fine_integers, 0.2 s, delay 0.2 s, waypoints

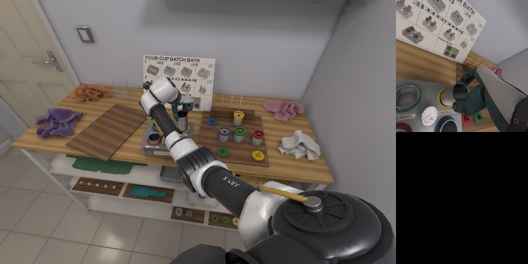R 620 -384 164, -1 -1 -100, 38 -92 0, 47, tips 15 15 124, 24 77 125, 6 77 125, -10 43 56, -22 42 51. Base. Head -37 45. Camera 58 -53 695, 57 -43 -71, -60 -80 0
61996,-38394,16360,30766,6151,-142,4685,1541,1496,12434,2366,7697,12514,621,7664,12525,-992,4333,5576,-2185,4207,5057,0,0,0,-6481,7790

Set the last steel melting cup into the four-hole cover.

62047,-38441,12635,30779,6256,-19,3271,1630,3452,12070,2254,6590,12340,610,6667,12293,-1024,4273,5599,-2112,4109,5133,6,-10,1,-6401,7810
